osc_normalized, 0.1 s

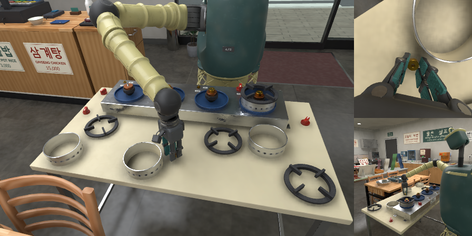R 804 -157 32, -1 0 -100, -66 -75 1, 25. Base. Camera 1365 30 665, -75 -22 -62, -23 97 -6

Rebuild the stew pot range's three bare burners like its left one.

[-0.090, -0.083, 0.064, 0.000, -0.002, 0.190, 0.99, 0.000, 0.000, 0.000]
